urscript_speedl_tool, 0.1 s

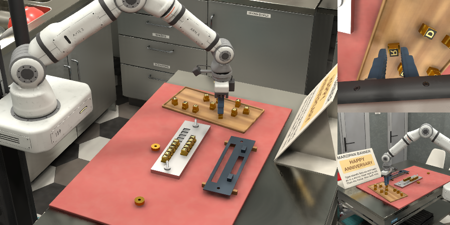R 164 1053 1702, 0 100 0, 7 0 100, 23. Base. Camera 1982, -1 53 85, 100 2 0

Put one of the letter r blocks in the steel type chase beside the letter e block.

speedl(in_tool([0.000, 0.001, 0.039, 0.00, 0.00, 0.00]), a=5)
rq_move(201)
set_base([0.000, 0.000, 0.00])
